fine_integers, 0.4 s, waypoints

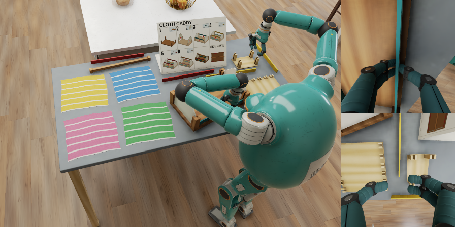R 442 -340 1027, 2 3 -100, 94 -34 0, 36, tips 0 -27 130, 12 26 131, -12 26 131. L 297 26 897, 12 9 -99, -99 10 -11, 0, tips 0 8 144, 12 -9 146, -12 -9 146. Base. Camera -293 929 2090, 48 -42 -77, -62 -79 5
44237,-33957,102719,-25597,-17932,-463,3641,0,-2741,12950,1151,2641,13059,-1152,2578,13080,29741,2643,89699,-20169,22101,-247,0,0,760,14408,1152,-912,14594,-1151,-908,14633,0,0,0

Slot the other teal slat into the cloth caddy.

44254,-33961,103502,-25600,-17933,-466,3602,0,-2751,12953,1152,2667,13042,-1151,2588,13072,29778,2783,89799,-20167,22091,-176,501,0,1128,14450,1152,-1233,14622,-1152,-1231,14666,1,-17,2
